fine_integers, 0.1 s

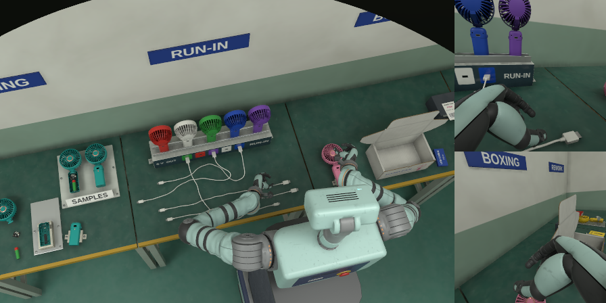R 392 -248 255, 75 25 -62, 31 -95 -1, 14, tips 13 21 105, 13 58 105, 6 37 62. L 382 23 58, 7 -75 -66, -100 -10 0, 14, tips 13 -21 105, 13 -58 105, 5 -36 62. Base. Camera -228 397 1894, 39 -11 -91, -23 -97 2
39242,-24776,25491,-26691,-4234,-12957,1392,1288,2105,10481,1305,5824,10491,557,3690,6190,38171,2250,5767,18133,-16412,8195,1356,1258,-2092,10461,1295,-5783,10531,529,-3633,6218,0,0,0

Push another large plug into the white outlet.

39210,-24792,25510,-26693,-4235,-12959,1410,1303,2105,10486,1303,5814,10488,553,3721,6112,37458,1633,5147,17156,-16972,7982,1381,1255,-2103,10461,1274,-5810,10528,522,-3650,6153,-1,-1,0
